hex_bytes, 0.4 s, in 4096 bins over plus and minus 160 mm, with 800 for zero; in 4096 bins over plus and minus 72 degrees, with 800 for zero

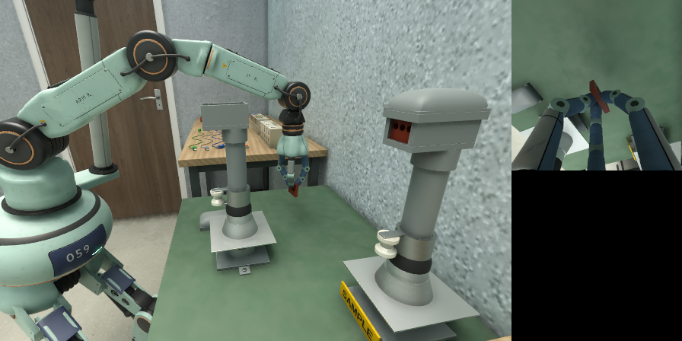R 104 289 667, 2 100 0, 73 -1 -68, 5, tips 0 -9 146, 13 7 148, -7 3 145. Base. Camera 418, -1 35 94, 100 2 0

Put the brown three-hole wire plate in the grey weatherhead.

6157093EE7F9809800FFF80D7F58078007EC802800800800800800800
